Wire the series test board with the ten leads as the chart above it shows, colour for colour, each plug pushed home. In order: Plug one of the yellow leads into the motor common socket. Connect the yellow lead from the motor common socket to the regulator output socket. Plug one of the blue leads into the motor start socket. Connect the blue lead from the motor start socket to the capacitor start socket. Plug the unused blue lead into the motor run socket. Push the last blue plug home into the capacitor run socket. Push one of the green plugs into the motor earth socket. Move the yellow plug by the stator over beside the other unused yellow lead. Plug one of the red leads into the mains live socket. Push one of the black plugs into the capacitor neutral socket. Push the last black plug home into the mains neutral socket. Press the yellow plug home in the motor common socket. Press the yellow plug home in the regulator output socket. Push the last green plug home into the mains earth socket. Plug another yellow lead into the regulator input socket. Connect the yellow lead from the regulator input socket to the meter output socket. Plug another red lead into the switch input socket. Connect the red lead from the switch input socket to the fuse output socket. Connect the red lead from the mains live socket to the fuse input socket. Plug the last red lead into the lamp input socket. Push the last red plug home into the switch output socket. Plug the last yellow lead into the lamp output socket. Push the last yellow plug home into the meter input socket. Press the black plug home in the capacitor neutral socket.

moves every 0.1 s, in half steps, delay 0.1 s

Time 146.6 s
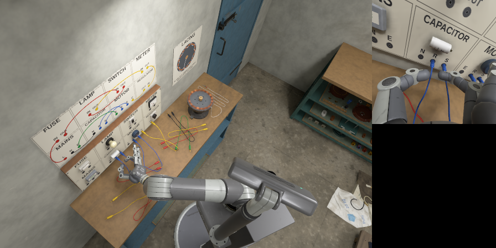C558 R433858395423519561553466578017t500479658i530625656m500519660r470621661e495750325

R561480476478482483500r500503497e531422520
R564482481477480481500
R561484487479478478500
R555488498480478476500r500503497
R552492512485480472500
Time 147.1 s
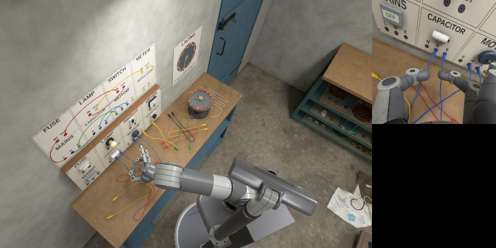C558 R450854388419542542534475591017t500479658i530625657m500519660r470622659e504730332

R548494524488480470500e542444537
R544496530492478469500e542452535
R544498536494476468500e541458540
R548498539495476470500e538466543
R551498542498474473500e533474547
